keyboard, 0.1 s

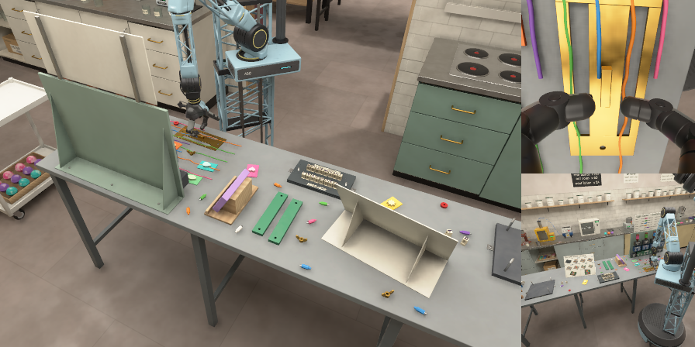R -319 1150 1616, 2 100 4, 48 -4 87, 24, tips 0 -25 158, 30 125 157, 0 22 160, -30 123 158. Base. Camera 1192, -1 66 75, 100 1 0

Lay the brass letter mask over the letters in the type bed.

> f7 x1
